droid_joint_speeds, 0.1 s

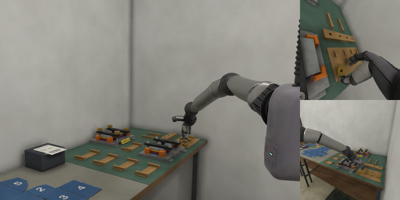R joints 131 71 -15 51 112 29 -120, 319 -736 897, 0 0 -100, 13 -99 0, 42, tips 13 12 105, 20 66 105, 5 67 105, -8 34 55. Torso joints 810. Base. Camera 337 665 1307, 12 -98 -15, -99 -13 2

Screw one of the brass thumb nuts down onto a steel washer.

[-0.22, 0.02, 0.18, -0.06, 0.02, -0.02, 0.00, 0.47, 0.000, 0.000, 0.000, 0.000, 0.000, 0.000, 0.000, 0.000, 0.000, 0.000, 0.000, 0.000, 0.000, 0.000, 0.000, 0.00]
